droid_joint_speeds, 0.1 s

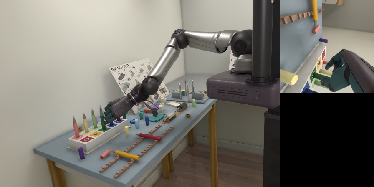R joints 2 82 60 107 2 -33 -141, 444 452 89, 75 32 -57, -38 92 1, 12, tips 15 28 124, 15 66 125, 7 44 68, -10 41 59, -22 40 54. Torso joints 735. Base. Camera -356 853 420, 78 -58 -25, -61 -78 -11

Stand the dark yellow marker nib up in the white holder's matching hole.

[-0.20, -0.31, -0.06, -0.10, 0.89, 0.47, 0.02, 0.87, 0.000, 0.000, 0.000, 0.000, 0.000, 0.000, 0.000, 0.014, 0.006, 0.000, 0.000, 0.000, 0.000, 0.000, 0.000, -0.004, 0.000, 0.000, 0.00]
